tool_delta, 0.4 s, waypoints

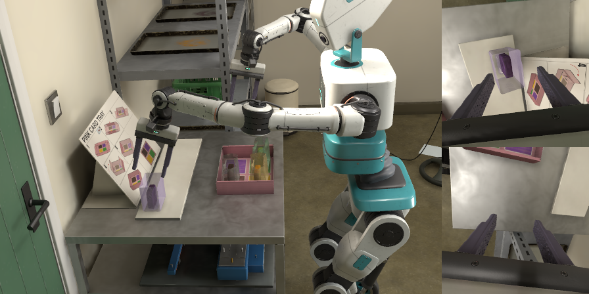R 22 831 1957, -21 98 1, -97 -21 8, 72. L -292 853 1515, -31 95 3, -95 -31 10, 84. Base. Camera 1003, -3 46 89, 100 7 0

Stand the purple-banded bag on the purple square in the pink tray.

R501500500500499500500 L501486540500500501500 B500500500
